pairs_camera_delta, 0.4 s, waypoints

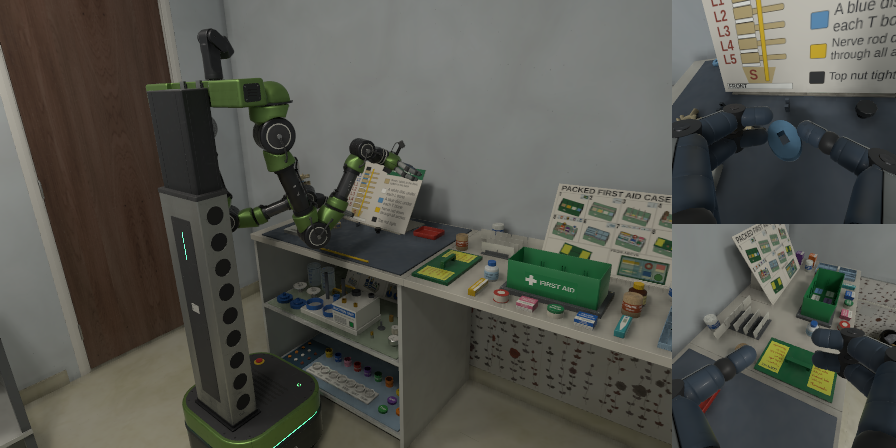R 306 -174 1640, 86 49 -15, -28 22 -93, 49, tips 0 -34 130, 12 32 131, -12 32 131. L 47 -57 2022, 50 15 85, 76 40 -52, 23, tips 0 20 129, 12 -18 130, -12 -21 131. Base. Camera 1507, -6 -95 -32

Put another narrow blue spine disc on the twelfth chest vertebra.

R: position x=+0 y=+0 z=+0 thumb thumb_x=+0 thumb_y=+0 thumb_z=+0 index index_x=+0 index_y=+0 index_z=+0 middle middle_x=+0 middle_y=+0 middle_z=+1 | L: position x=-35 y=-103 z=+11 rotation rx=+2.8 ry=-12.2 rz=-3.6 grip=-15 thumb thumb_x=+0 thumb_y=-2 thumb_z=-1 index index_x=+0 index_y=+1 index_z=+0 middle middle_x=+0 middle_y=+6 middle_z=-2 | base forward=+0 left=+0 turn_left=+0.0
